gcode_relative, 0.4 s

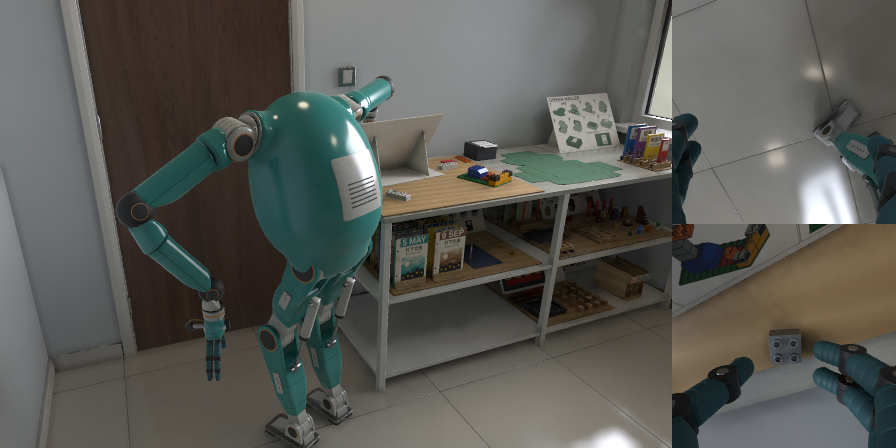R 324 -748 850, 2 -1 -100, 67 74 1, 46, tips 0 -32 146, 12 30 146, -12 30 146. L -8 395 521, 0 -1 -100, 67 -75 1, 126, tips 0 75 145, 12 -74 147, -12 -74 147. Base. Camera -1119 1156 1480, 60 -70 -38, -76 -65 0

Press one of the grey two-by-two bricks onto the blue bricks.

T1 G91 G1 X2.5 Y-1.1 Z-6.6 A0.0 B0.0 C0.5 S45.4
